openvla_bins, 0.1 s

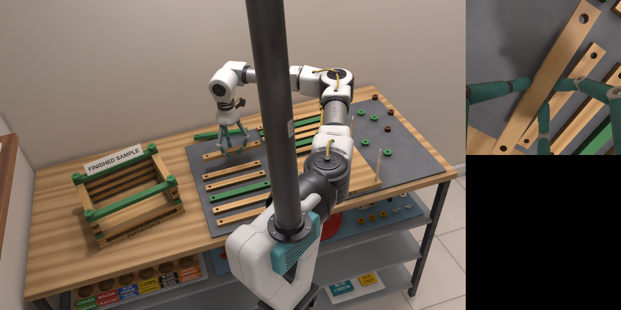R -1 -14 1624, 11 74 66, 33 60 -73, 28, tips 0 -24 199, 16 10 199, -16 10 199. Base. Camera 1144, -11 -74 -66

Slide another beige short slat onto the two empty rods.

141 119 117 127 119 121 19 128 128 128 128 128 128 128 128 128 128 128 128
